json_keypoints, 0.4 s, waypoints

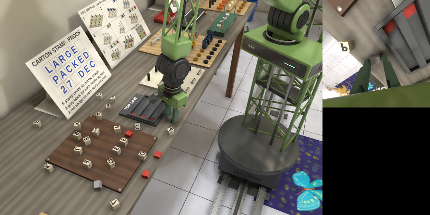R 711 5 830, 0 0 -100, 8 -100 0, 30. Base. Camera 1262 670 1611, -46 -61 -64, -80 60 0
{"arm": {"points": [711.4, 4.7, 950.0, 709.2, 29.6, 830.0, 713.1, -20.3, 830.0]}, "base": [0.0, 0.0, 0.000]}

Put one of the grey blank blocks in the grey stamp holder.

{"arm": {"points": [711.0, 4.6, 949.6, 709.5, 20.1, 829.6, 711.9, -10.9, 829.6]}, "base": [0.4, 0.2, 0.000]}
